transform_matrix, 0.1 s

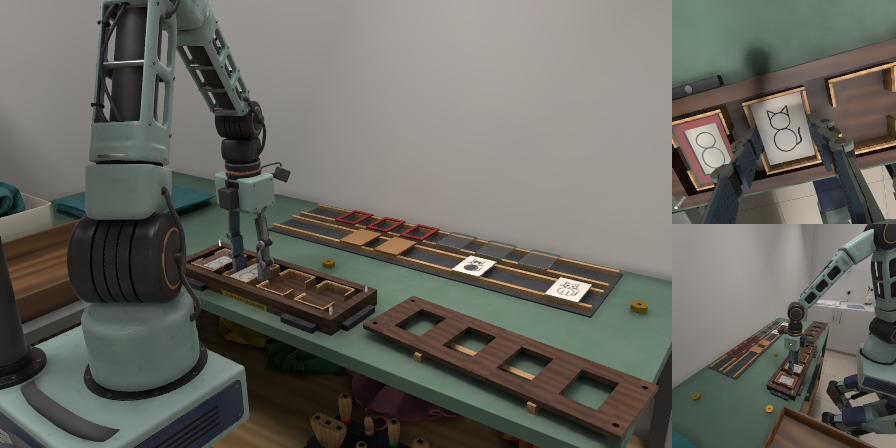R 395 190 37, 0 0 -100, 0 -100 0, 55. Base. Camera -336 -601 512, 73 58 -35, 61 -79 -3
matrix: 1.000 0.001 -0.003 0.395 0.001 -1.000 0.002 0.190 -0.003 -0.002 -1.000 0.037; gripper: 0.055
base: 0.000 0.000 0.000

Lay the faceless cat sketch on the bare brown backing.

matrix: 1.000 0.000 -0.003 0.395 0.000 -1.000 0.002 0.190 -0.003 -0.002 -1.000 0.038; gripper: 0.070
